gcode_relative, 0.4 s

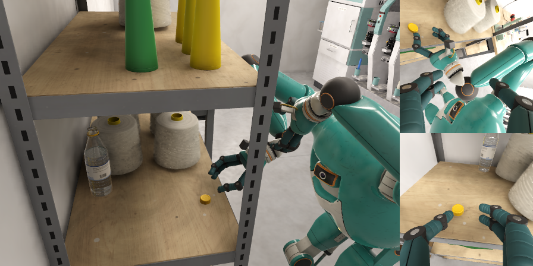R 527 37 52, 87 5 -48, 11 -99 11, 46, tips 0 -32 146, 12 30 146, -12 30 146. L 378 75 235, 8 -72 -68, -33 -67 67, 83, tips 0 51 145, 12 -50 147, -12 -50 147. Camera 745 740 615, -19 -85 -48, -98 20 3

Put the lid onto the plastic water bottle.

T1 G91 G1 X-8.9 Y14.1 Z0.7 A-5.2 B-3.2 C8.9 S46.0
T2 G91 G1 X4.8 Y-2.9 Z-2.4 A-1.9 B-1.2 C-0.6 S83.9
